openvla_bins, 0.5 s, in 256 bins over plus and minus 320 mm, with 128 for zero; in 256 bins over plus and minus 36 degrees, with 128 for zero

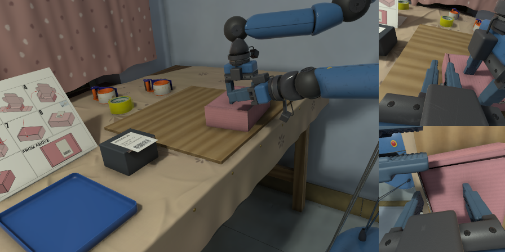R 179 -86 967, 17 91 37, -84 -6 54, 73. L 135 -90 880, -74 7 67, 60 -38 70, 16. Base. Camera 434, -11 -91 -41

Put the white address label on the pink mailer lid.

128 109 135 129 179 159 110 123 128 129 72 143 155 117 128 128 128
